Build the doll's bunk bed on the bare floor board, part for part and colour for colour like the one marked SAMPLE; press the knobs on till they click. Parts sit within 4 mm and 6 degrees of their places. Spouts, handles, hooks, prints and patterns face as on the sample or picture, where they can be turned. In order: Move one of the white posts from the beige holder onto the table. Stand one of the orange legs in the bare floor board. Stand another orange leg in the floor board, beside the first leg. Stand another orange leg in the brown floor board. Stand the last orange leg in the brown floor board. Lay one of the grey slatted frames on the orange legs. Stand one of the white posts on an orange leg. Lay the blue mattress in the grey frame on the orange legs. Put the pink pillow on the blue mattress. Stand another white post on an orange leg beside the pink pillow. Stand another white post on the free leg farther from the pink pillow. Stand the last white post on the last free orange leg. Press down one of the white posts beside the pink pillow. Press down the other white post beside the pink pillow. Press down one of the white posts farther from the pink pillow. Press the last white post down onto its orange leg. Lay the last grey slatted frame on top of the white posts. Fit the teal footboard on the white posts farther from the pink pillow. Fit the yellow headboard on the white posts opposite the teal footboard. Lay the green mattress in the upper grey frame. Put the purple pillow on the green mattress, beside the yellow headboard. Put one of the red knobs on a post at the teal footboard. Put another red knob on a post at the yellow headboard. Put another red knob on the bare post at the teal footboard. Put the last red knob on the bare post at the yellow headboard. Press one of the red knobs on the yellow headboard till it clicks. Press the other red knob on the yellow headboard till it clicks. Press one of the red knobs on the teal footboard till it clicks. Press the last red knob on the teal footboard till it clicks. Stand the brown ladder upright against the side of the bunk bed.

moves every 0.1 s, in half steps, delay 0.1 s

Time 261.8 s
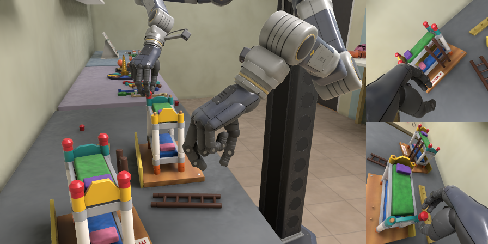C518 R472555491497600498461497408027t515526624i524568625m507568626r490541561l478540555e463477587 L511561377500600500599500516025t515473624i523433626m507433625r490460566l479461559e587534431

R502482501l501500502
R500466503t500497500i500502500m500502500r500500502
R492464509r500500502l501500502
R484474515500502500500t500498500r500500502
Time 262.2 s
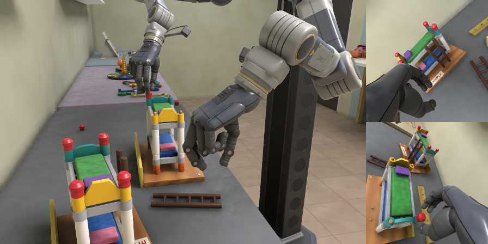C518 R472551491497600497461497408030t515525624i524569625m507569626r490541563l479540557e463471588 L511561377500600500599500516025t515473624i523433626m507433625r490460566l479461559e587534431

R467498529500506500500r500500502l500500502
R449522543500508500500e508500533
R436538553501510498500l500499501
R426542558501512498500
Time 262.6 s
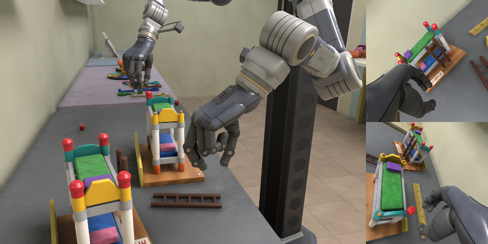C518 R465551496497600498458497409032t515523624i524570625m507570626r490541565l479540559e464470593 L511561377500600500599500516025t515473624i523433626m507433625r490460566l479461559e587534431

R424546561500512500500e510516538
R424546561500512500500e509510529
R425544562500514500500e507508522
R424544561500514500500
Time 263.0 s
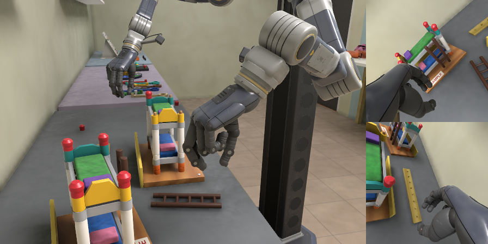C518 R446562510498600499449498414032t515523624i524570625m507570626r490541566l478539559e467473603 L511561377500600500599500516025t515473624i523433626m507433625r490460566l479461559e587534431

R424544561500512500500
R425544559501512498500e500516503
R425544559500512500500e506542518
R424544561500512500500e510562525
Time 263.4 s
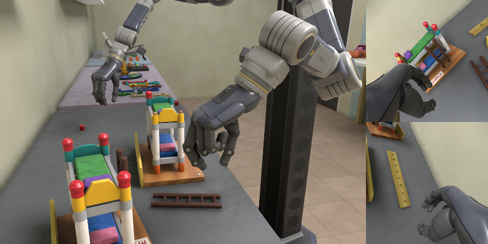C518 R429572523499600499441499420032t515523624i524570625m507570626r490541566l478539559e468477606 L511561377500600500599500516025t515473624i523433626m507433625r490460566l479461559e587534431

R424544561500512500500
R425544559500512500500
R425544559502512501500
R425544559502512501500
